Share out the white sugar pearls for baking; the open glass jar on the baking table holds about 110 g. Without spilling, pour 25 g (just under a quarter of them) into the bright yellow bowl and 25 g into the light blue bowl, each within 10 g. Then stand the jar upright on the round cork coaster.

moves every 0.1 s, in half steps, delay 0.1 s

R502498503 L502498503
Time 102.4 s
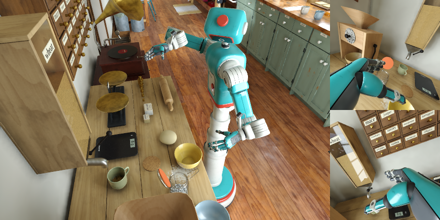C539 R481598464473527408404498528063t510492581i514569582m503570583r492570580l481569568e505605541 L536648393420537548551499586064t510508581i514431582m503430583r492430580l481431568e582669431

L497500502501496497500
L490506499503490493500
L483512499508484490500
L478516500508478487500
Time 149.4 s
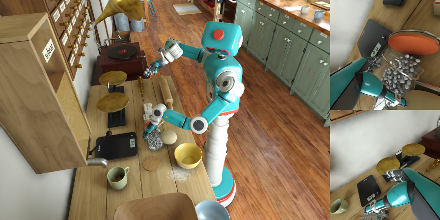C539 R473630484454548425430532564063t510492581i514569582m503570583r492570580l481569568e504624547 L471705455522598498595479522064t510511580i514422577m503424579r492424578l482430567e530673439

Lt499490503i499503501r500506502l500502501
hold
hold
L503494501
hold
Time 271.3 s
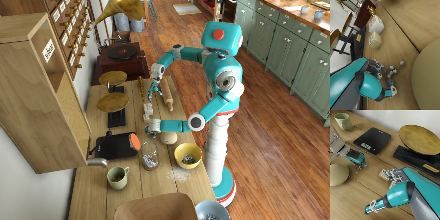C539 R477680501540577451409539486063t510492581i514569582m503570583r492570580l481569568e512640564 L469716464500600500549500413010t511483572i511455573m504471549r494473544l486474539e527670440

hold
L504500500
hold
hold
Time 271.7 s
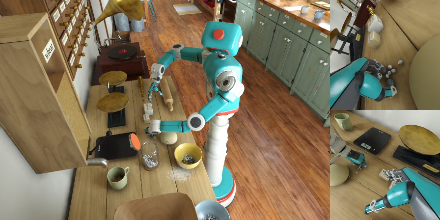C539 R477680501540577451409539486063t510492581i514569582m503570583r492570580l481569568e512640564 L469717464500600500549500413010t511483572i511455573m504471549r494473544l486474539e527670440

hold
hold
L506498501
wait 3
Lt500495500i500505500
hold
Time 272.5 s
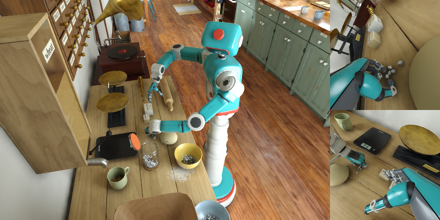C539 R477680501540577451409539486063t510492581i514569582m503570583r492570580l481569568e512640564 L469717465500600500549500413009t511482572i511456573m504471549r494473544l486474539e527670440

hold
Lt500498500i500503500
Lt500501499i500502499
Lt501498498i501505498m500500499r500500499l500500499
Lt501496498i501505498m500500498r500500498l500500498
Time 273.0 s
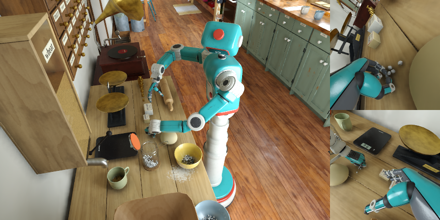C539 R477680501540577451409539486063t510492581i514569582m503570583r492570580l481569568e512640564 L469717465500600500549500413002t511478572i512462572m504471549r494473544l486474539e527670440

Li501505498
Lt500500502i500497502m500500501r500500501l500500501
Lt499501502i499496502l500500501
Ll500500501
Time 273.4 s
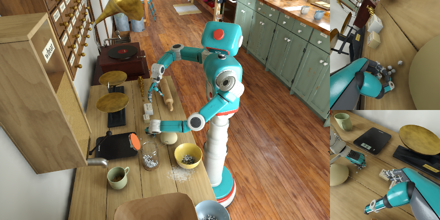C539 R477680501540577451409539486063t510492581i514569582m503570583r492570580l481569568e512640564 L469717465500600500549500413000t512475572i513464572m504471548r494473543l486474538e527670440

hold
hold
hold
L504490500500496500500
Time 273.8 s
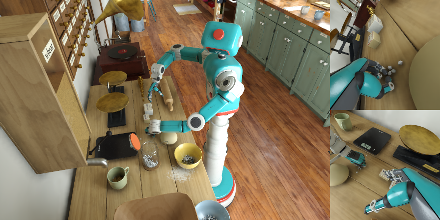C539 R477680501540577451409539486063t510492581i514569582m503570583r492570580l481569568e512640564 L469717465500600500549500413000t511476572i512462573m504471549r494473544l486474539e527670440

L504482500500488500500
L506482498500478500500
L506484498500470500500
L504486500500464500500
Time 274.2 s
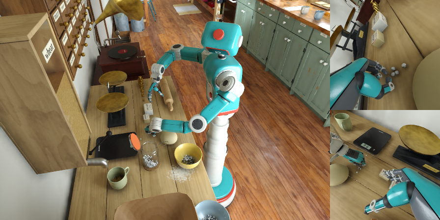C539 R477680501540577451409539486063t510492581i514569582m503570583r492570580l481569568e512640564 L469715465500600500559500419000t511476572i512462573m504471549r494473544l486474539e529672438

L503486501500464500500
L503486501501464502500
L504486500500462500500
L506486501500462500500
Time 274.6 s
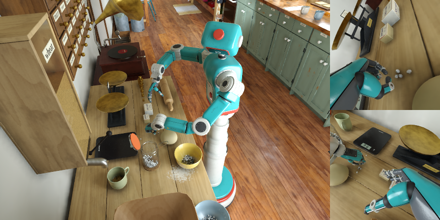C539 R477680501540577451409539486063t510492581i514569582m503570583r492570580l481569568e512640564 L469712465499600500578501437000t511476572i512462573m504471549r494473544l486474539e533674436

L505488504500462500500
L506488506500464500500
L508488505500464500500
L508490505500464500500
